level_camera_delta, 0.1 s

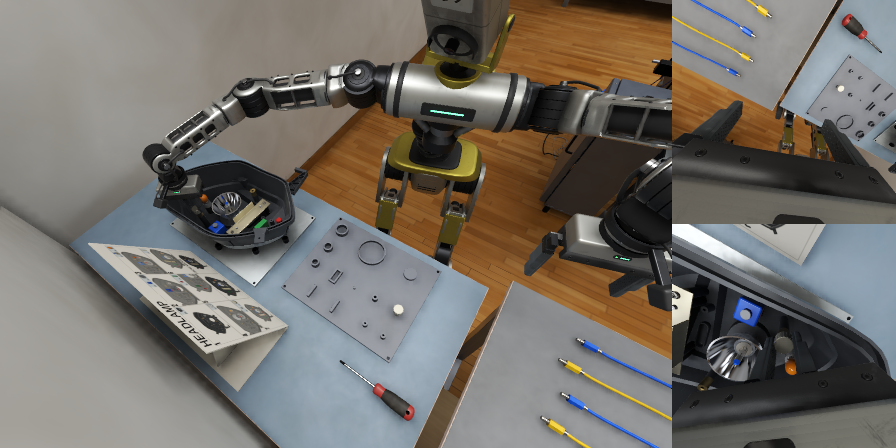R -481 734 583, 0 100 0, -100 1 -7, 23. L 340 470 206, 0 100 0, -95 0 32, 110. Base. Camera 836, -5 82 57, 100 7 0

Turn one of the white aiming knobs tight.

R499500499500558500477 L500500500 B500500500
